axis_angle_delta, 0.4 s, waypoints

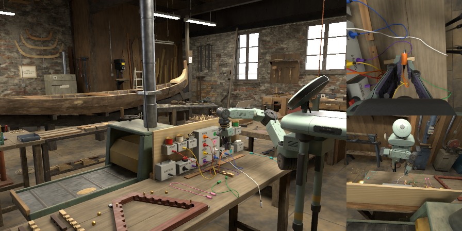R 601 80 195, -4 -23 -97, -99 15 1, 13. Base. Camera -389 1554 698, 71 -69 -16, -70 -72 -2

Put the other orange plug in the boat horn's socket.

position: 4.1 5.6 1.3; rotation: 0.00 -0.01 1.00 16.0; gripper: 0.8
